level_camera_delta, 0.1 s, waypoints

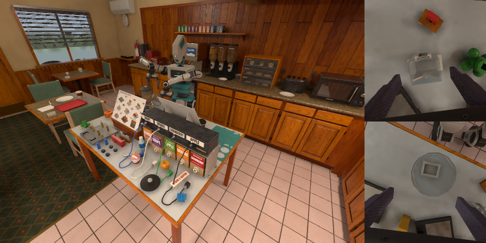R -360 623 1847, 0 100 0, 93 0 -38, 128. L -175 769 1642, 0 100 0, 90 0 -44, 100. Base. Camera 900, 0 52 86, 100 -1 0

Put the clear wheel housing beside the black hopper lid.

R500500499 L500516499500499499500 B501500500
